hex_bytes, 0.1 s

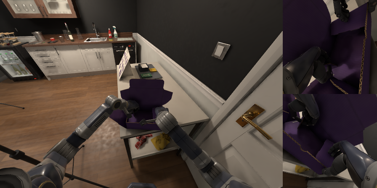R 118 514 362, 18 97 16, -5 -16 99, 53, tips 15 4 125, 21 75 125, 4 69 122, -13 71 120, -28 73 109. L -53 557 446, 0 99 12, -76 8 -64, 0, tips 13 -35 107, 20 -49 107, 7 -45 57, -10 -43 55, -22 -41 51. Base. Head 3 40. Camera 592, 0 64 77, 100 0 0

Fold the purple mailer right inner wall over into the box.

80280580480080080099A8008008008008008008008008008008008008008008008127E87E082F7C0806F7F7FA8128017FB7EE806800800800800800800800800800800800800800800
